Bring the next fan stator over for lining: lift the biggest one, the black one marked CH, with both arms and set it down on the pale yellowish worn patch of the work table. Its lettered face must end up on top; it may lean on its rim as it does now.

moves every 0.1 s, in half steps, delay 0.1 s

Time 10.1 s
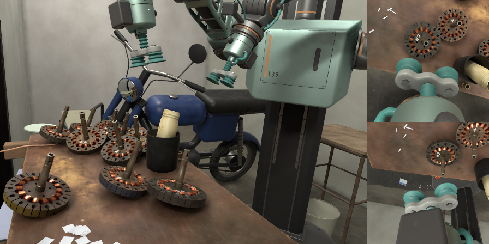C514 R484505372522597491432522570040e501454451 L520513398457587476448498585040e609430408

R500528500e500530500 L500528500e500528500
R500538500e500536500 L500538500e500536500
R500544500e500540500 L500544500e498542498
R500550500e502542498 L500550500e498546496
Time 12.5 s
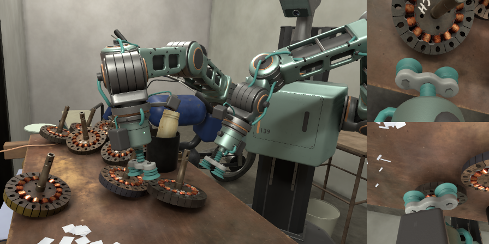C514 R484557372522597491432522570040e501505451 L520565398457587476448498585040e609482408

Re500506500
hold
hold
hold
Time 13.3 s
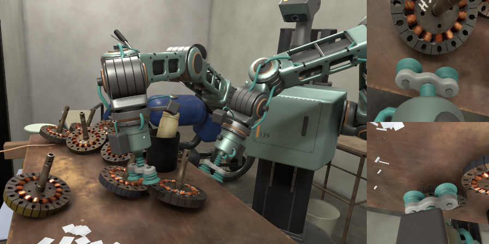C514 R484559372522597491432522570040e501507450 L520568398457587476448498585040e608485407

R502538502498502502500 L494540492
R506536504 L490540492
R508530506500500502500 L490532492
R506522506 L492522494
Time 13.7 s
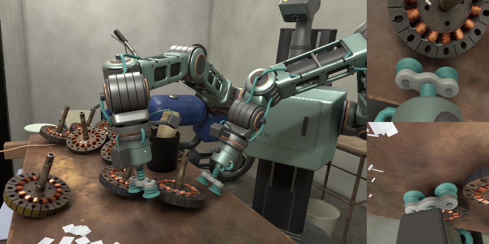C514 R485566372521597490432522570040e503506450 L518575397457587476447497585040e606489405

R504514504 L496512496
R502506502 L500508498
hold
hold
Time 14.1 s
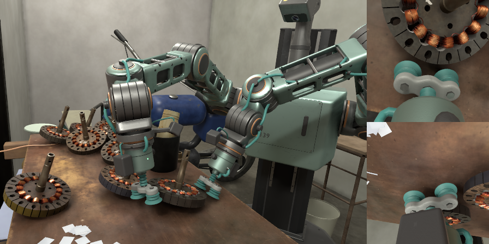C514 R486569373520597490432521570040e505505449 L517577396457587476447497585040e604491405

hold
R502502502 L498504498
R508502504 L494502494
R510502506 L490502492
R510502508 L490500492
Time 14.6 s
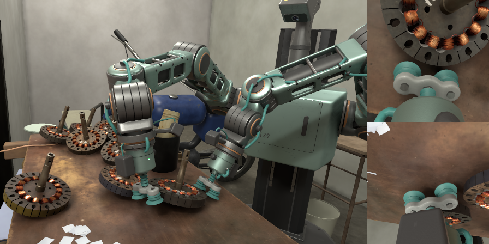C514 R486569374520597490432521570040e506504449 L516577395457587476447497585040e603491405

R512504508 L490498492
R512504506 L490498494500500502500
R512502506 L490494492
R512500508 L490492490
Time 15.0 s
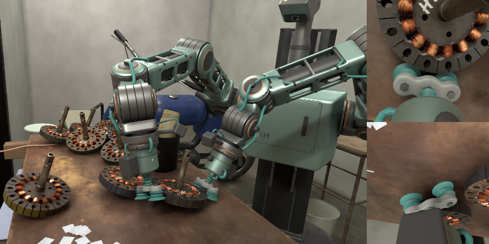C514 R488570375520597490433521571040e508502450 L515578394457587476447497585040e602492405

R512500508 L490490488
R514500508 L488490488
L488488488
R514496508 L490482488
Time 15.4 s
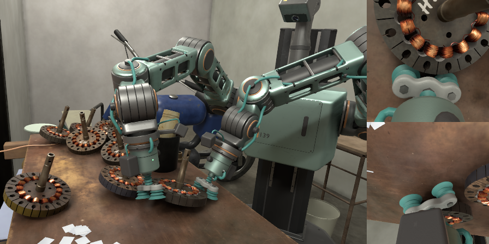C514 R488570375520597490434521572040e508501450 L515578394457587476448497585040e602492405

R514490508 L490476490
R514484510 L490468490
R514480510 L490464492
R514478510 L492460492
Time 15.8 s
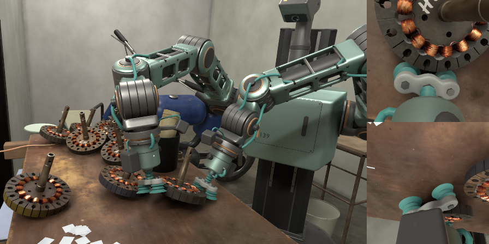C514 R488568376520597490434521572040e508500451 L515577395457587477448497585040e603491406

R514480510 L492458492
R514486510 L494460490
R514494508 L492468490
R512500508
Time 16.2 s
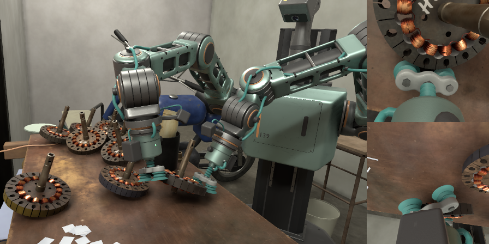C514 R489563377521597490433521571040e508497452 L515572396458588477448497585040e604489407

L490478488
R512504506
hold
hold
R512498506 L492472486
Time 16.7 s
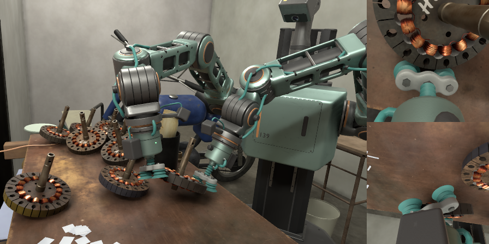C514 R489562377521597490433522572040e508497452 L515572396458588477448498585040e604489407

R510490506500498500500 L492460486498500504500
R510478504502500498500 L493444484500500504500
R508468502504502494500 L493430482500502504500
R506458502506506490500 L493414478502506506500
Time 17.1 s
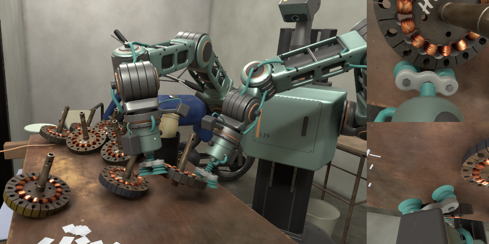C514 R489559376522597491435522573040e506497453 L515568395459588478449498586040e605487408

R504450504508510486500 L491402474502510506500
R502448506511514484500 L489398472504514508500
R500452510515518484500 L483402471506516510500
R499462516514520486500 L479414473508516514500
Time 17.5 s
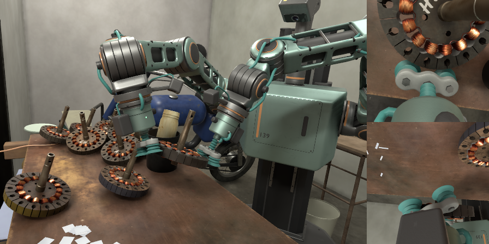C514 R486548376532595494446523581040e498503455 L515553393457589484458495590040e611482409

R499466520514522488500 L475424477507518516500
R495468526514524492500 L468434485509518520500
R491472534514524494500 L460442493511518522500
R479474543514522498500 L450452502511520526500
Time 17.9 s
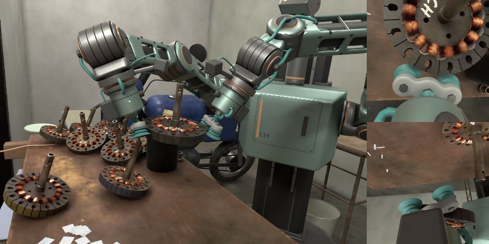C514 R482541380542591498467517593040e493506457 L513539390447585496472487595040e616481406

R468478551512522502500 L435464514513518528500
R456482557510520506500 L423480523513516528500
R444486560510518508500e481470541 L411490533511514528500
R438492556508514510500e481484533 L403502537509512526500
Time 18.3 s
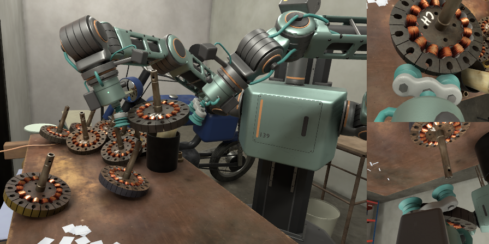C514 R469539392544590500490506599040e486501466 L501532393430570512491475596040e614489399

R432498552506512510500 L397510537509512524500
R430502544504510512500 L393516534507510522500
R431508538504508512500 L393522532507508522500
R431516538502506512500 L393530536507506520500
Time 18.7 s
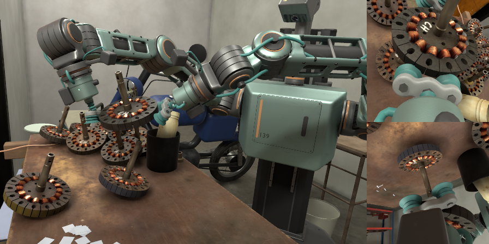C514 R451541403539592499503500600040e480505470 L482534400420556521503469595040e601501399

R435526538502504510500 L397542539505506518500
R449538540502502510500 L410552547504506514500
R461546543502500510500 L424560551504504512500
R477546539e487488528 L442560552502502508500
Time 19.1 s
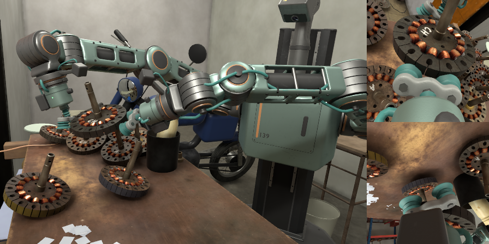C514 R434551413536593498511497599040e475510474 L465545406414545526511467594040e588516404

R491544534498494508500e491484524 L456556549502502504500
R501538526 L465548541
R505530516500494506500 L471538533500502502500
R512516506 L475524525
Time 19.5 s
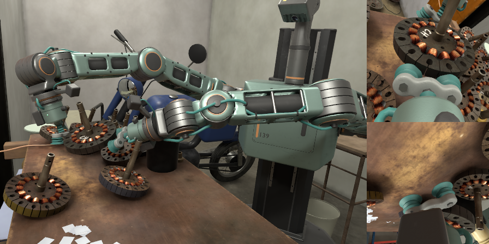C514 R429561421534594498513497599040e472510478 L460556413413542527512466593040e584522406

R514506500 L479514519
R516498497 L481504515
hold
hold
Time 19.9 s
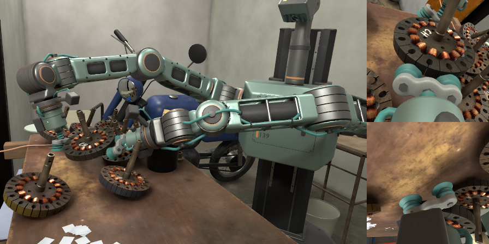C514 R428565423534594498514497599040e471511479 L459560416413541527513466593040e583525406

hold
R518492495498492504500 L482496511
R516496497 L481500515
R512502498498492504500 L479508517498500500500
R508508500496492504500 L477516521
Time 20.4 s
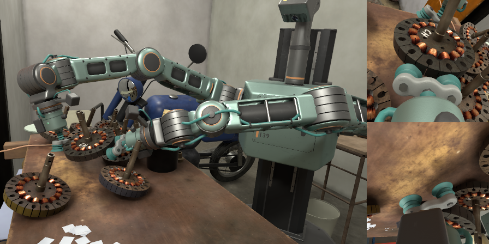C514 R427566424534594498513498599040e471511480 L458561416413541527513466593040e582526407

R506516502 L477522521496500500500
R508520502496492504500 L479524519
R510522498 L483524515
R512518496498494504500 L486520512498500500500
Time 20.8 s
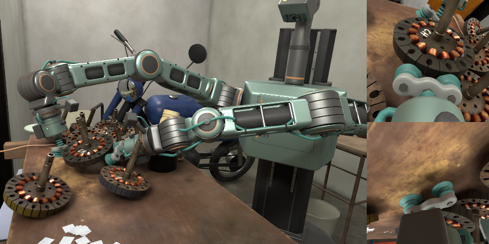C514 R426572426534594496512500599040e470513481 L457567419413541525512468594040e580529408

R512514494 L486518510
R514510494498494504500 L488514510498502500500
R516506495 L488510510
R514504496 L488506508
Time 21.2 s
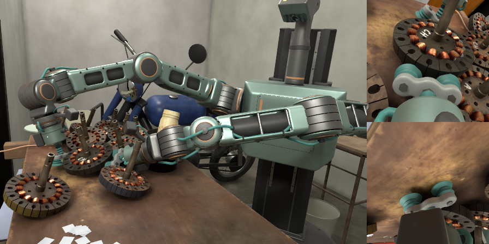C514 R426577426533594495512501599040e470513480 L457572419413542525512469594040e580532408

R514502496 L488502508
R514502496 L488500506
hold
hold
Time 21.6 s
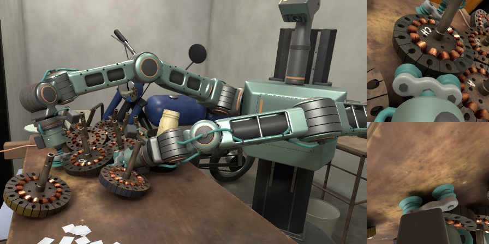C514 R426578426533594495512501599040e470514480 L457573420413542525512469594040e580533408

L488496506500500500500
hold
R512496496
hold
R510496496 L490494504
R508496496 L492494504
R504498496 L496492502
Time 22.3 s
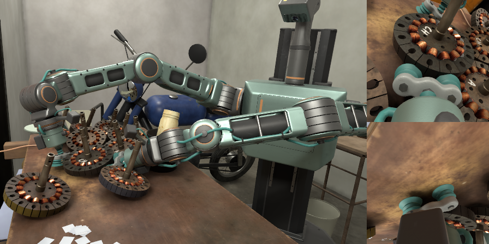C514 R426578426533594495512501599040e470514480 L457573420413542525512470595040e580532408

R500498498 L500490502
R496498500 L506490498
R488500500 L510492498
R480498501 L512492496e508482492
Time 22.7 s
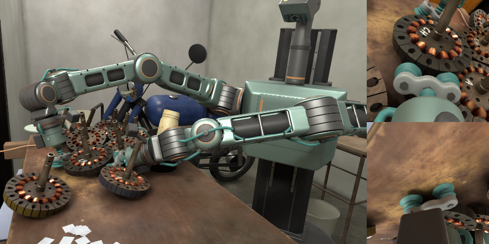C514 R425577425532595496510501599040e469516480 L458572420413542525512470594040e581531407

R474490503 L510486496
R474476503 L508472496
R484454501 L506446496
R494436500 L506420494
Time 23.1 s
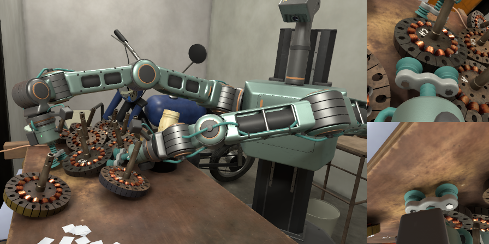C514 R420575426532595496509501600040e468520480 L460569419413542525512469594040e582528406

R502424500 L514404492
R508422500 L526402489
R510430498e508478500 L547416486
R512438498e506482500 L569430478
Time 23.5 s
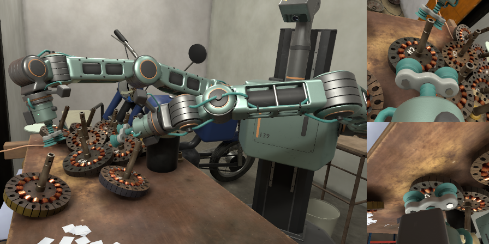C514 R420558426532595495509502600040e469515480 L464548417413542525512469594040e590512403

R514448498 L583448473
R514456498 L593460471
R514462498 L595472467500502500500
R514468498 L593482463
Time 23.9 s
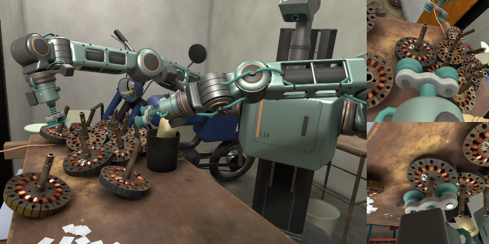C514 R423548426532595495509502600040e470511480 L480538412412542525512469594040e604504395

R512474498 L581490463
R510480498 L567494466
R506488500 L545500477
R504494500 L529502485
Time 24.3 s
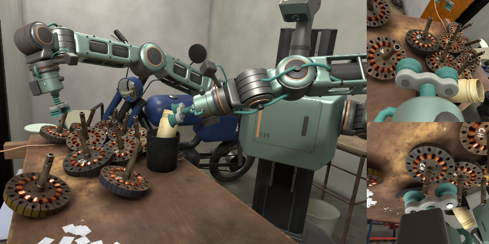C514 R426542425532595496509501600040e472507481 L499535404413542525512469594040e623500387

L514500492
R500498500 L504500498
hold
hold
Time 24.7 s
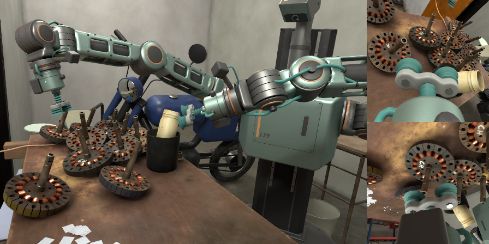C514 R426541425532595496509501600040e472506481 L502535402413542525513469594040e625500386

R508500498502500504500 L506498498
R518498497504500508500 L512498496
R534494495508502512500 L524496495
R550494496509502516500 L536494493
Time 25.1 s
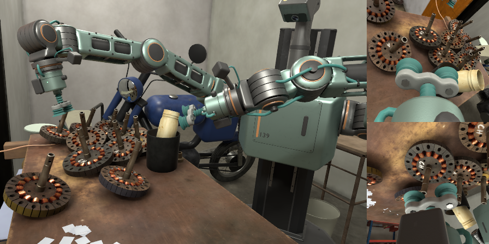C514 R428542425529596497509500600040e474503482 L503535402413542525513469594040e626500386

R566492494511502522500 L546492492
R576492493513502526500 L556492490
R582494491515502529500 L563492486
R586498491515502527500 L565492486
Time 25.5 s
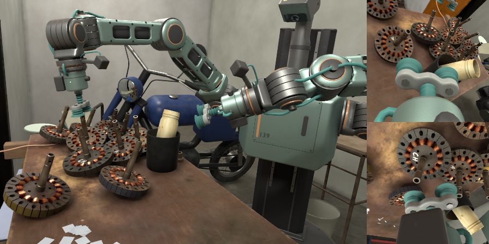C514 R441541423514599505511494599040e490484478 L512533400413542525512469594040e636499384

R586510491515504527500e634468438 L565492486
R582528491513502524500 L563492486e564490502
R558556492509502516500 L544494489e546492504
R532582497506500510500 L524496495
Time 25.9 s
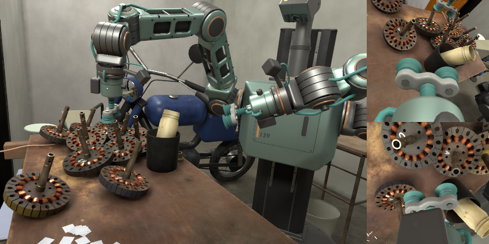C514 R462545421493598516516485598040e524477462 L528531397413541525512469594040e652497383

R510594498504500504500 L508498500
R500588500 L500500500498500500500
R496572502
R494554502
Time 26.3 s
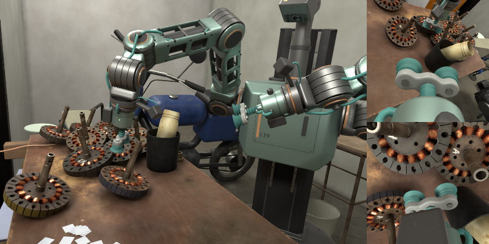C514 R464564421490598519517483597040e527485454 L530531397413542525513470594040e654497383

R490536502
R484520501
R478510501500498500500
R474504503
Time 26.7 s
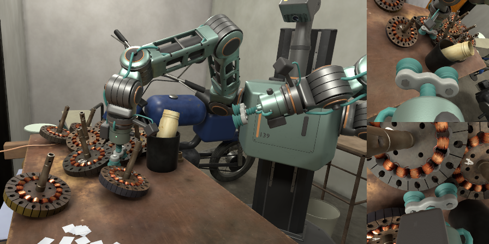C514 R462571421490598519517483597040e526487453 L530531396413542525513470595040e654497383

R472502505500498500500 L500500500
R470504503500496500500
R468504503
R470504503500496500500
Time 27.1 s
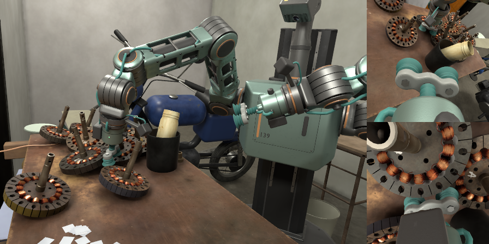C514 R457571421489598519514483597040e522489452 L530531397413542525513470595040e654497383

R472504503
R476504503500496500500
R480506503
R482504503500498500500
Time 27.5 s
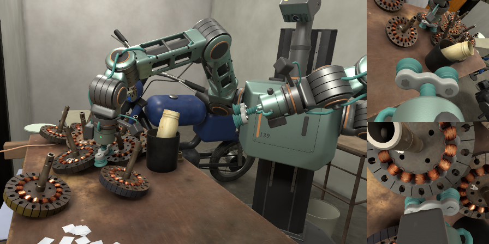C514 R451571422488598518511483598040e517491453 L530531397413542525513470594040e654497383

R488504504
R492502502
hold
hold
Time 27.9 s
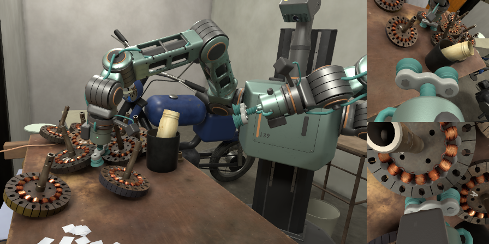C514 R450571422488598518511483598040e517491453 L530531397413542525513470594040e654497383

hold
R502500500
R508494500
R510480500
R512462500
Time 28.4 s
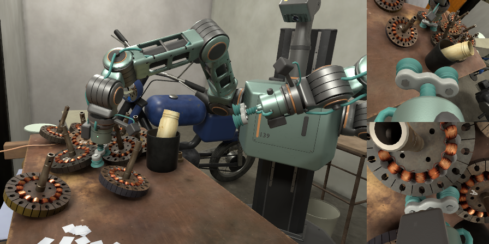C514 R450571422488598518511483598040e517490453 L530531397413542525513470594040e654497383

R510444500
R508428500
R504416500
R504406500
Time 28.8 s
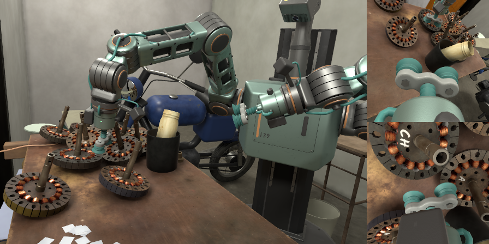C514 R452559422488598518511483598040e519484457 L530531396413542525513470594040e654497383

R508402504
R510402506
R510414508
R508432508
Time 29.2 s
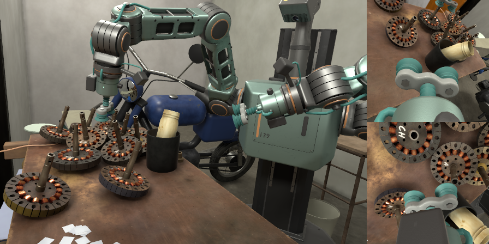C514 R454538423488598518511483598040e519476466 L530531397413542525513470594040e654497383

R506452506
R506472504
R502488502
R500496500
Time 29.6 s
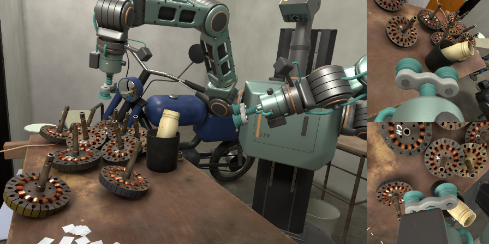C514 R455527424488598518510483598040e518472471 L530531397413542525513470594040e654497383

hold
hold
hold
hold
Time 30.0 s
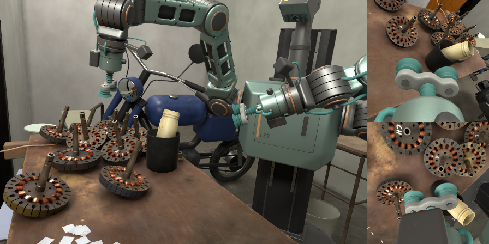C514 R455527424488598518510483598040e518472471 L530531397413542525513470594040e654497383

hold
hold
hold
hold
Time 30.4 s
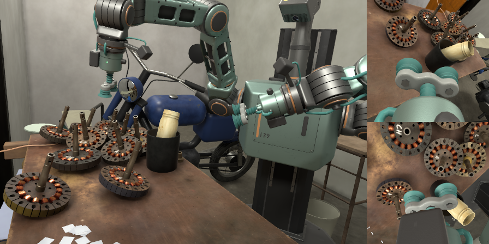C514 R455527424488598518510483598040e518472471 L530531397413542525513470594040e654497383

done
